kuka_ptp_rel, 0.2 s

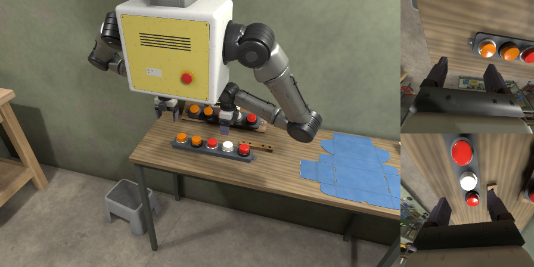R joints 13 37 -68 132 26 -101 -14, 215 -122 160, 0 0 -100, 100 0 0, 75. L joints 46 47 -106 135 34 -81 98, 210 169 160, 0 0 -100, 0 -100 0, 75. Torso joints 598. Base. Camera -797 -351 914, 75 26 -61, 32 -95 -1

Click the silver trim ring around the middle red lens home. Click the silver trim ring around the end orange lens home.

R: PTP_REL {A1 0.13, A2 0.18, A3 0.21, A4 0.44, A5 0.31, A6 -0.31, A7 0.05}
L: PTP_REL {A1 0.15, A2 0.43, A3 0.09, A4 0.51, A5 0.13, A6 -0.15, A7 -0.09}
